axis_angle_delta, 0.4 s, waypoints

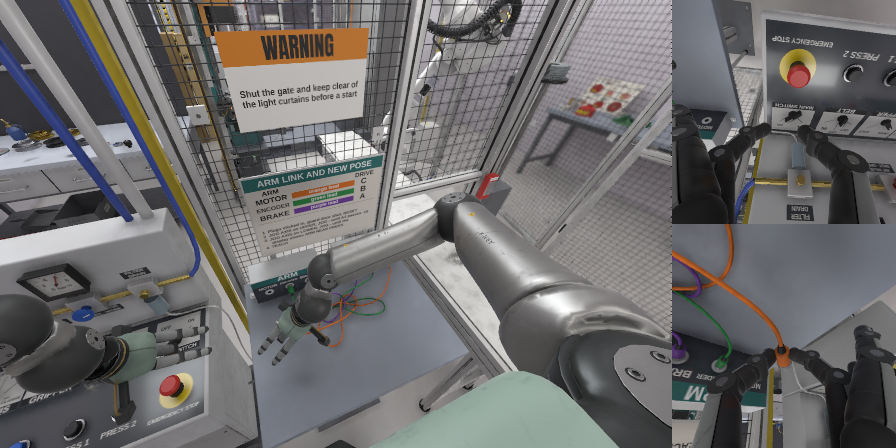R 470 -21 962, 32 29 -90, -65 76 1, 11, tips 0 -17 145, 23 84 143, 0 12 146, -23 84 143. L 451 252 1081, 34 0 -94, 0 100 0, 30, tips 0 25 145, 23 -101 131, 0 -23 147, -23 -99 132. Base. Head -22 42. Camera 133 -31 1639, 69 -28 -67, -38 -93 0

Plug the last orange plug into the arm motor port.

right position: 3.6 2.0 -0.2; rotation: -0.03 0.02 -1.00 25.9; gripper: 0.0; thumb: 0.0 1.5 -0.6; index: 0.0 0.0 0.0; middle: 0.0 -2.1 -1.0; ring: 0.0 0.0 0.0
left position: 0.0 0.0 0.0; thumb: 0.0 0.0 0.0; index: 0.0 -0.2 -0.2; middle: 0.0 0.0 -0.1; ring: 0.0 -0.4 -0.4
base: 0.0 0.0 0.0
head: 0.1 0.0
